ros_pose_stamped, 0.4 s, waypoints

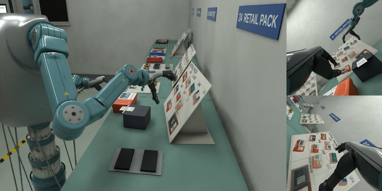R 467 -377 207, 57 -21 -79, 82 20 54, 96, tips 15 -21 118, 21 115 119, 4 115 120. L 371 -71 134, 55 -56 -61, -45 42 -79, 9, tips 15 -29 124, 16 -64 125, 6 -43 74. Base. Camera -151 -1035 537, 56 74 -37, 80 -60 -1
right_pose: {position: {x: 0.4667, y: -0.3770, z: 0.2069}, orientation: {x: 0.622, y: 0.714, z: 0.115, w: 0.300}}
right_gripper: {position: 0.0960}
right_thumb: {thumb_x: 0.0152, thumb_y: -0.0209, thumb_z: 0.1178}
right_index: {index_x: 0.0214, index_y: 0.1150, index_z: 0.1186}
right_middle: {middle_x: 0.0043, middle_y: 0.1154, middle_z: 0.1202}
left_pose: {position: {x: 0.3713, y: -0.0711, z: 0.1339}, orientation: {x: -0.352, y: 0.826, z: -0.410, w: 0.160}}
left_gripper: {position: 0.0095}
left_thumb: {thumb_x: 0.0154, thumb_y: -0.0292, thumb_z: 0.1245}
left_index: {index_x: 0.0156, index_y: -0.0638, index_z: 0.1254}
left_middle: {middle_x: 0.0063, middle_y: -0.0435, middle_z: 0.0744}
base: {forward: 0.0000, left: 0.0000, turn_left: 0.000}

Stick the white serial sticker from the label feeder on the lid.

right_pose: {position: {x: 0.4657, y: -0.4514, z: 0.2049}, orientation: {x: 0.752, y: 0.538, z: 0.205, w: 0.320}}
right_thumb: {thumb_x: 0.0161, thumb_y: -0.0212, thumb_z: 0.1176}
right_index: {index_x: 0.0214, index_y: 0.1148, index_z: 0.1187}
right_middle: {middle_x: 0.0044, middle_y: 0.1157, middle_z: 0.1198}
left_pose: {position: {x: 0.3451, y: -0.1290, z: 0.1039}, orientation: {x: -0.293, y: 0.835, z: -0.440, w: 0.154}}
left_gripper: {position: 0.0108}
left_thumb: {thumb_x: 0.0155, thumb_y: -0.0281, thumb_z: 0.1247}
left_index: {index_x: 0.0154, index_y: -0.0650, index_z: 0.1256}
left_middle: {middle_x: 0.0063, middle_y: -0.0435, middle_z: 0.0740}
base: {forward: -0.0007, left: -0.0008, turn_left: -0.001}
